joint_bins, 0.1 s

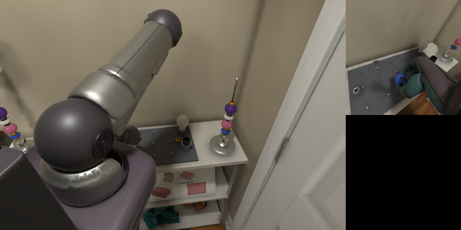R joints 5 79 26 129 16 -73 12, 392 150 133, 18 39 -90, 91 -42 0, 23, tips 15 20 124, 15 72 125, 6 44 68, -10 40 60, -21 40 54. Torso joints 855. Base. Camera -117 -219 765, 74 23 -64, 30 -95 0

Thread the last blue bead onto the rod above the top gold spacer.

137 115 130 133 134 134 130 20 128 128 128 129 128 127 128 128 127 128 128 128 128 128 128 128 128 128 128
